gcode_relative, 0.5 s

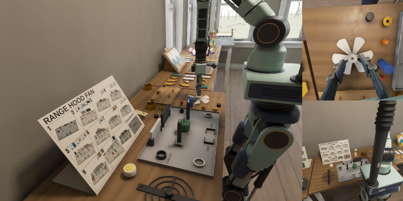R 319 -228 63, 0 0 -100, -22 97 0, 48. Base. Camera 176 883 535, 35 -83 -44, -93 -37 -5

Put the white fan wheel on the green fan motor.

G91 G1 X0.3 Y0.2 Z-26.4 A0.1 B-0.3 C0.0 S47.9
